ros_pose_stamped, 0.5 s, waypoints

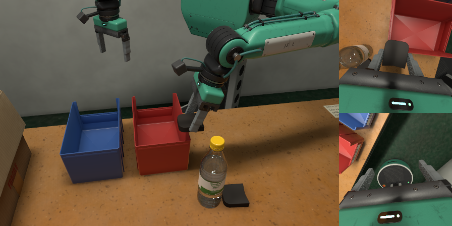R 615 -116 219, 0 0 -100, 0 -100 0, 110. L 722 273 178, 20 -23 -95, -74 -68 1, 56. Camera 1179 539 607, -63 -47 -61, -59 81 -1
right_pose: {position: {x: 0.6152, y: -0.1163, z: 0.2187}, orientation: {x: 1.000, y: 0.000, z: -0.001, w: 0.000}}
right_gripper: {position: 0.1100}
left_pose: {position: {x: 0.7217, y: 0.2735, z: 0.1783}, orientation: {x: 0.905, y: -0.396, z: 0.142, w: 0.067}}
left_gripper: {position: 0.0556}

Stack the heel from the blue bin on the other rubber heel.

right_pose: {position: {x: 0.6151, y: -0.1162, z: 0.2183}, orientation: {x: 1.000, y: 0.000, z: -0.001, w: 0.000}}
left_pose: {position: {x: 0.6953, y: 0.4085, z: 0.1332}, orientation: {x: 0.897, y: -0.413, z: 0.141, w: 0.070}}
left_gripper: {position: 0.0333}
